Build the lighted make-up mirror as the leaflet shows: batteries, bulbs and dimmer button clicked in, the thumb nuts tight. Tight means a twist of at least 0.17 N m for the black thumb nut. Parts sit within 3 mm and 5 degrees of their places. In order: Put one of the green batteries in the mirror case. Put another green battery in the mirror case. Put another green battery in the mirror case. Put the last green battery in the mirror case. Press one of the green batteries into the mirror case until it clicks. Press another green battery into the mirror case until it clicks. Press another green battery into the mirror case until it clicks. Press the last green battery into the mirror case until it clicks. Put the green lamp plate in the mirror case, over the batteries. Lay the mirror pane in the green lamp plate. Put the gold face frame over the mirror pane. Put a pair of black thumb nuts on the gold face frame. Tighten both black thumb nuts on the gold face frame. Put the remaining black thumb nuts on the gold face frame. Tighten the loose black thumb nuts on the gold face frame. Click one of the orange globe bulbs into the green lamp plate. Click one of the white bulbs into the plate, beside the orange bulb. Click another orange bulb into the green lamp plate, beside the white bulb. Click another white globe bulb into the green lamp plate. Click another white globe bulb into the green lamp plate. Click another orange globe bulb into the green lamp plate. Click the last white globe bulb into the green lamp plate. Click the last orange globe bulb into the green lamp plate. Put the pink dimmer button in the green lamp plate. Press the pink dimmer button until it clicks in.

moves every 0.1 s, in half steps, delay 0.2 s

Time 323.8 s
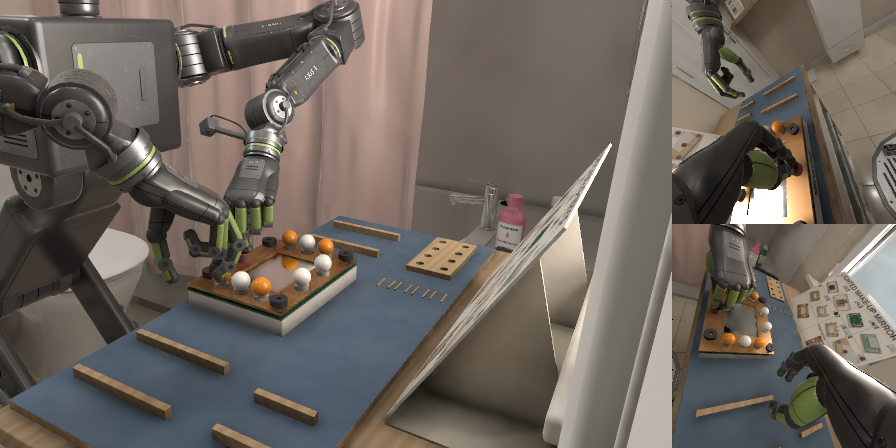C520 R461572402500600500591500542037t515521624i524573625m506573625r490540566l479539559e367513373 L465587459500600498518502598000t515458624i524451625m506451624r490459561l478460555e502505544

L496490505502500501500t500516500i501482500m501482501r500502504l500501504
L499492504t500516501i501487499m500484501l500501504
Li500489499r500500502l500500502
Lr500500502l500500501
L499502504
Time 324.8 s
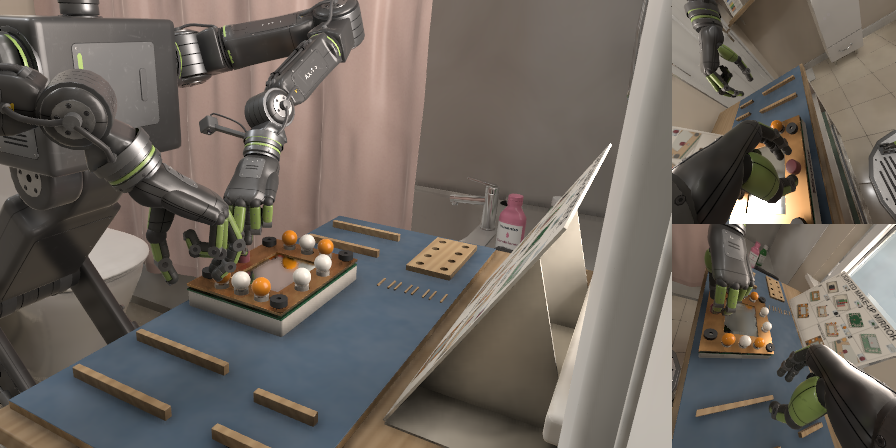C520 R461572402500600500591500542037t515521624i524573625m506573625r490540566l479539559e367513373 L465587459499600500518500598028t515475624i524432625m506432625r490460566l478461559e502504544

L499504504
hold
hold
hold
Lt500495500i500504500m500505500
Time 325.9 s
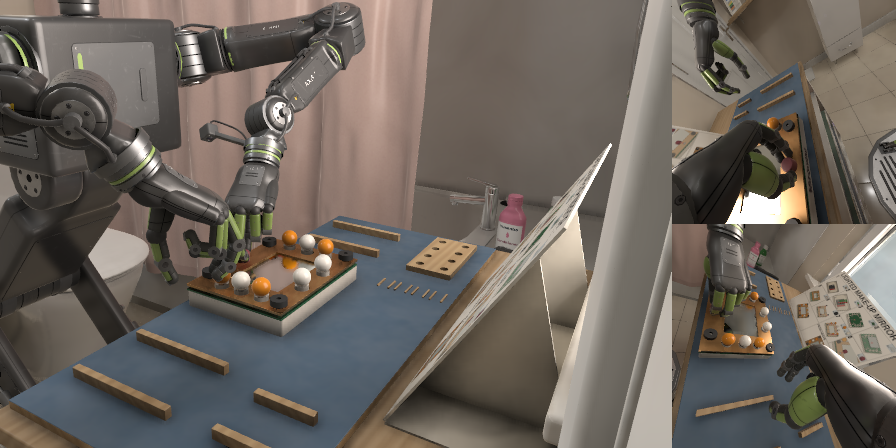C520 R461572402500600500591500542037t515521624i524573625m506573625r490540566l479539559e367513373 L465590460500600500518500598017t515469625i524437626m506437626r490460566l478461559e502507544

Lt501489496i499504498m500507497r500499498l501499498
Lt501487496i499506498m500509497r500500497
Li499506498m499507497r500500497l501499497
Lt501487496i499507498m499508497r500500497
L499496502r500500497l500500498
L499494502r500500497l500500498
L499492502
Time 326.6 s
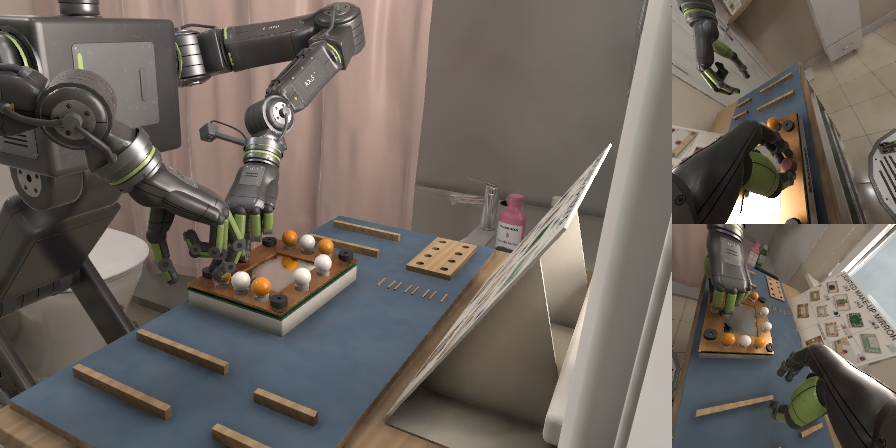C520 R461572402500600500591500542037t515521624i524573625m506573625r490540566l479539559e367513373 L464590460500600500518500598014t515467624i524438625m506438625r490460563l479460556e502507544

L499490502t502485495i498508497m500509497r500499497l500499498
Lt502483494i498509497m500510496l500499498
Lt502481494i498510497m500511496r500499497l500499498
Ll500499498
Lr500499498
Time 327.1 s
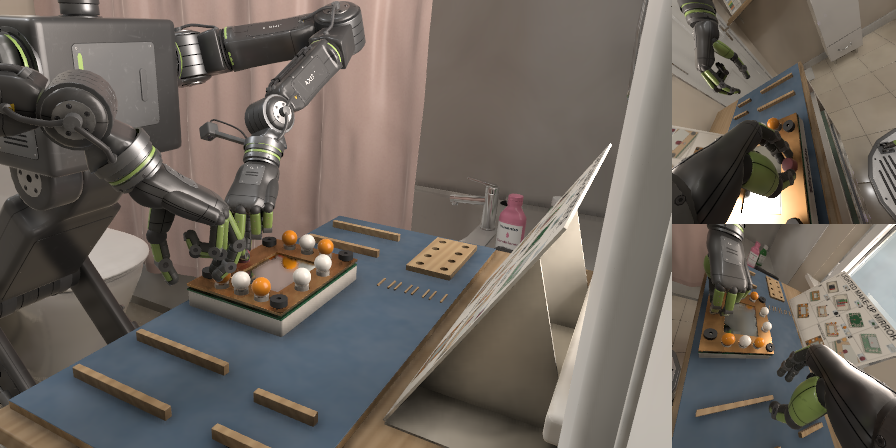C520 R461572402500600500591500542037t515521624i524573625m506573625r490540566l479539559e367513373 L465589460499600500518500598014t515467624i524438625m506438626r490459558l478459553e502506544

Lt501490497i499505498m500505497r500499500
L499492502t500500499i500500499m500500499r500500501l500501501
L499488502t500502500i500498500m500498500
L499482504t500504500i500496500m500496500
L499476504t500510500i500490500m500489500r500500502l500500502
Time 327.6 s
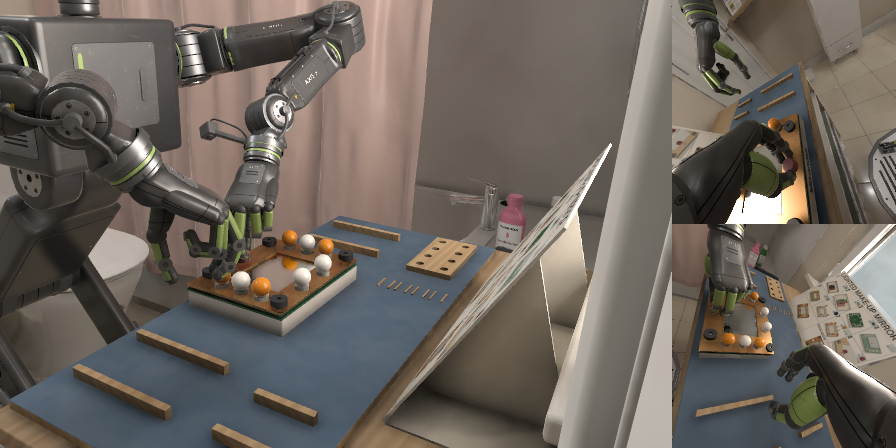C520 R461572402500600500591500542037t515521624i524573625m506573625r490540566l479539559e367513373 L465588459500600500518500598015t515468624i524438625m507438625r490459557l478459552e502505544

L501466504t500515500i500486500m500486500r500500504l501501504
L517460515500496500500r500501503l500501503e489460524
L542464534500492500500r500500502l500500503e488460553
L565474549500490500500r500500502l500500502e491488576
L575482558500488500500e493516592
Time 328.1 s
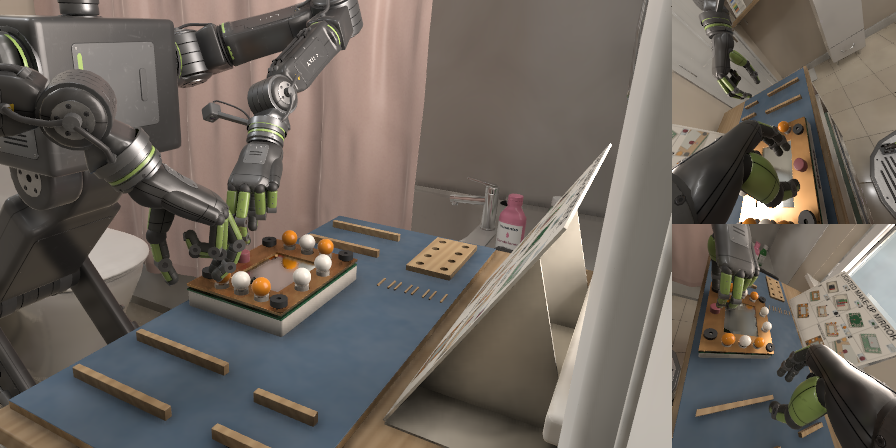C520 R461572402500600500591500542037t515521624i524573625m506573625r490540566l479539559e367513373 L469580463500600500515500599045t515483624i524423625m507423626r490459561l478460556e500497550

L579486559500486500500r500500502l500500502e491524593
L579486559500486500500r500500502e488536590
L579486559500488500500l501500501
L581488560502488501500r500501503l501501501
L580488557502486501500r500500502
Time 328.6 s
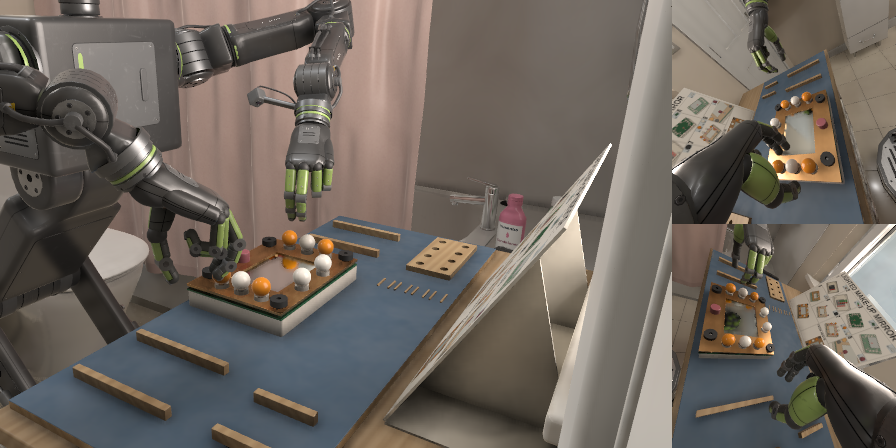C520 R461572402500600500591500542037t515521624i524573625m506573625r490540566l479539559e367513373 L489576476499600499504501600047t515484624i524422625m507422626r490459564l478460558e498502570

L576488556500486500500r500500501
L567488552501490498500
L553490540501492498500e487506523
L535492524e492498512
hold
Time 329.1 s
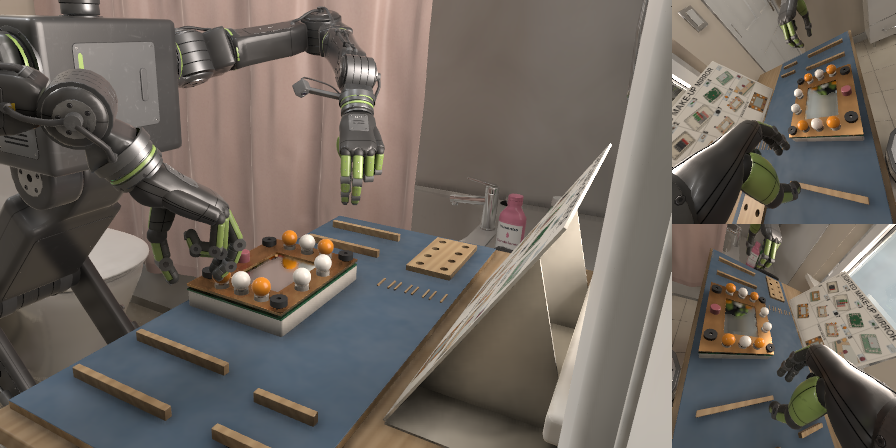C520 R461572402500600500591500542037t515521624i524573625m506573625r490540566l479539559e367513373 L509573491499600500493500600047t515484624i524422625m507422626r490459566l479461559e492508587

L501498502
hold
L498498501500498500500
hold
hold
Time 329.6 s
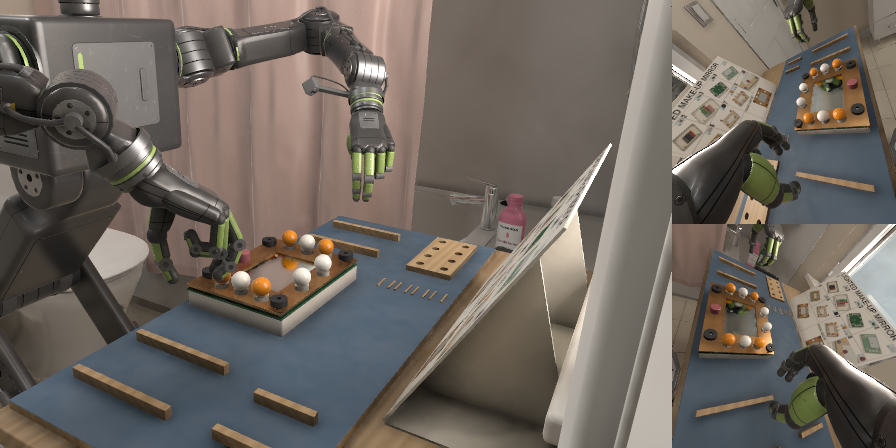C520 R461572402500600500591500542037t515521624i524573625m506573625r490540566l479539559e367513373 L512573493500600500492500600047t515484624i524422625m507422626r490459566l479461559e491508588

hold
hold
hold
hold
hold
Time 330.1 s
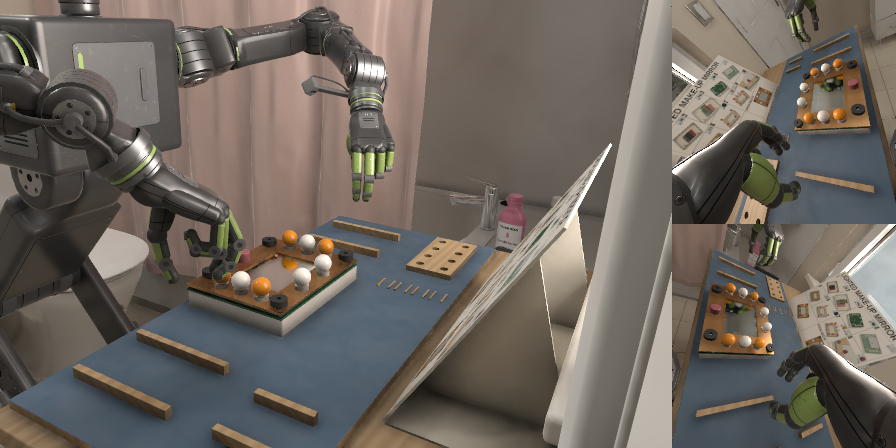C520 R461572402500600500591500542037t515521624i524573625m506573625r490540566l479539559e367513373 L512573493499600500491500600047t515484624i524422625m507422626r490459566l479461559e491508588

hold
hold
hold
hold
hold
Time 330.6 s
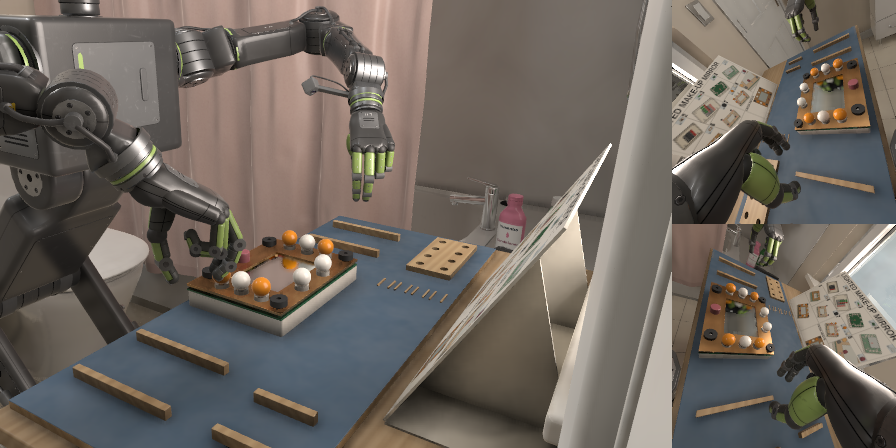C520 R461572402500600500591500542037t515521624i524573625m506573625r490540566l479539559e367513373 L512573493499600500491500600047t515484624i524422625m507422626r490459566l479461559e491508588

done
